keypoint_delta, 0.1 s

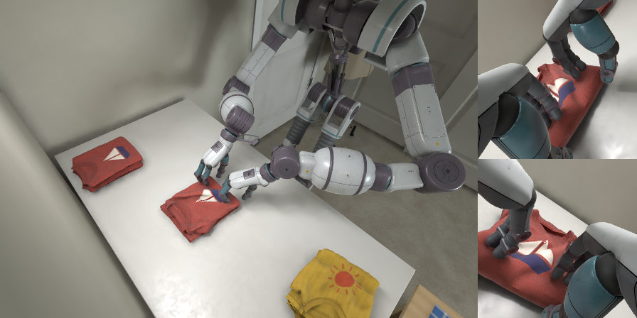R -61 793 637, -10 99 -9, -75 -14 -65, 43, tips 21 27 154, 30 90 155, 6 90 155. L 33 792 552, -15 99 -1, 98 15 11, 43, tips 21 -26 153, 30 -90 155, 6 -90 154. Base. Camera 841, 4 73 68, 100 -5 0

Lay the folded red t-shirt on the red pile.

R499520499503501502496499496t500500500i500500500m500500500 L498520499499501500499501500t500500500i500500500m500500500 B500500500
